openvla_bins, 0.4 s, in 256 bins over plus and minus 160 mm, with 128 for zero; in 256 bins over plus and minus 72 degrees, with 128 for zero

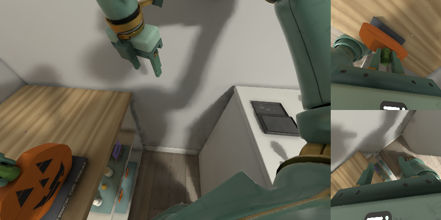R -53 -121 369, 16 37 92, 87 39 -31, 64. L -316 120 246, -3 62 78, -27 -76 60, 26. Base. Camera 457, 0 -63 -78

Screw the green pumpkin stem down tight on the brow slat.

128 128 128 128 128 128 148 128 128 129 126 178 191 0 128 128 128
